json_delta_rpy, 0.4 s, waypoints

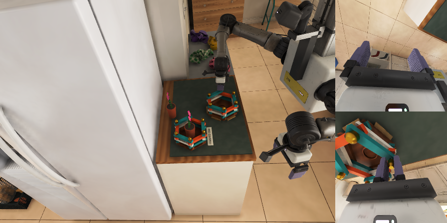R 430 -200 123, 0 0 -100, -37 -93 0, 16. L 429 475 347, 0 0 -100, 0 -100 0, 94. Base. Camera 778 807 1036, 1 -70 -71, -98 15 -15

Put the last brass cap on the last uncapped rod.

{"right": {"position": {"x": 0.2, "y": -0.2, "z": -9.7}, "rotation": {"roll": 0.0, "pitch": -0.1, "yaw": 0.0}, "grip": 0.00}}
